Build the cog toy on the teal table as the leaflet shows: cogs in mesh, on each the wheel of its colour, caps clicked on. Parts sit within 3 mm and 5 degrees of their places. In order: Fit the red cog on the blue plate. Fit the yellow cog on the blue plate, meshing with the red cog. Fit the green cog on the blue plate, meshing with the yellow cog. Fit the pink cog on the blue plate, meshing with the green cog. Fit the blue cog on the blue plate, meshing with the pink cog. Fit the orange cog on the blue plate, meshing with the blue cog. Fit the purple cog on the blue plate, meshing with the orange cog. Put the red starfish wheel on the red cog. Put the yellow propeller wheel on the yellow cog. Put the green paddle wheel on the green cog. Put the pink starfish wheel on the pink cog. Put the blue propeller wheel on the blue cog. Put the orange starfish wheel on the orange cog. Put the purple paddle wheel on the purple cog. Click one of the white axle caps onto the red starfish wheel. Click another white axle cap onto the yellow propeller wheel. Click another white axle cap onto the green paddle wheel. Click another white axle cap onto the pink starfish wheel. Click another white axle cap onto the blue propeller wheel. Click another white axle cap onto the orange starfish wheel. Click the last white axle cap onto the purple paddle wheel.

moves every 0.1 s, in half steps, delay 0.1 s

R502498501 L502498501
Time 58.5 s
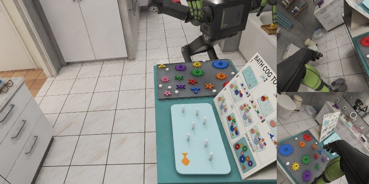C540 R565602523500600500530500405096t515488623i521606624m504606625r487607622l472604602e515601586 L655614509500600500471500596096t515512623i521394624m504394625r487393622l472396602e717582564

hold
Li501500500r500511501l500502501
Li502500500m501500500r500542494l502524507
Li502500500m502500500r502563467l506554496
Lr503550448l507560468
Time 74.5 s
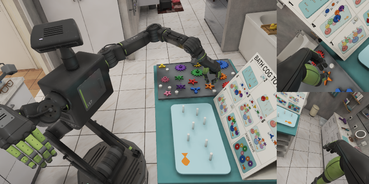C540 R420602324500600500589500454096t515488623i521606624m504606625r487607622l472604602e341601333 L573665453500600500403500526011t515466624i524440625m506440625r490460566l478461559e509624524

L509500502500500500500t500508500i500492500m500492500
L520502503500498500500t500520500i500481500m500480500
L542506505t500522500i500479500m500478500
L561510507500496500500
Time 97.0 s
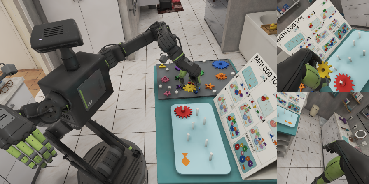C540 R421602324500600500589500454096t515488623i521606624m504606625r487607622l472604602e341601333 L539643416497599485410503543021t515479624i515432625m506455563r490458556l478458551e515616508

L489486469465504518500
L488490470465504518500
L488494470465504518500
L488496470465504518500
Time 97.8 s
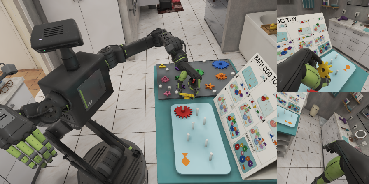C540 R421602324500600500589500454096t515488623i521606624m504606625r487607622l472604602e341601333 L533639400471575440411503546021t515479624i515432625m506455563r490458556l478458551e515627512

L488498467464504517500e500530503
L488498467464502517500e503530502
L488498467464502517500
L486498466465502516500
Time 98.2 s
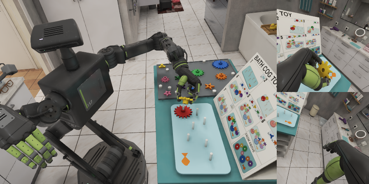C540 R421602324500600500589500454096t515488623i521606624m504606625r487607622l472604602e341601333 L530638392461552424412504548021t515479624i515432625m506455563r490458556l478458551e515633513

L486498466465502516500
L486498466465502518500
L486498466465502518500
L486498466465502516500
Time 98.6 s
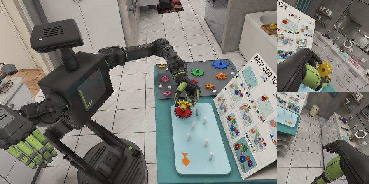C540 R421602324500600500589500454096t515488623i521606624m504606625r487607622l472604602e341601333 L527636384455526415412506548021t515479624i515432625m506455563r490458556l478458551e516642510

L488500470469500514500
L491500475476500511500
L495498483483500509500
L496498492488500506500
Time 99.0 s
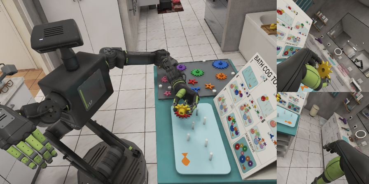C540 R421602324500600500589500454096t515488623i521606624m504606625r487607622l472604602e341601333 L525635377453504412412508547021t515479624i515432625m506455563r490458556l478458551e515655504

L498498499
hold
hold
hold
Le503490502
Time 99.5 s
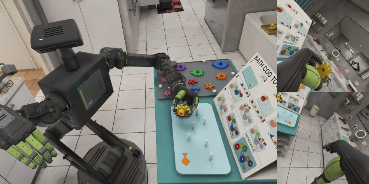C540 R421602324500600500589500454096t515488623i521606624m504606625r487607622l472604602e341601333 L525635376453500412412508547021t515479624i515432625m506455563r490458556l478458551e515660502

L500500500e506476505
Le508468506
Le508468506
Le507472508
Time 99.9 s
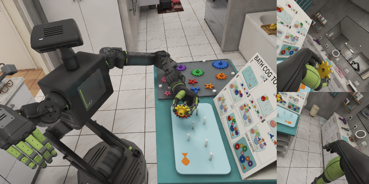C540 R421602324500600500589500454096t515488623i521606624m504606625r487607622l472604602e341601333 L525635376453500412412508547021t515479624i515432625m506455563r490458556l478458551e516656502

Le505476507
L500498503e505476504
Le503480505
Le503480502
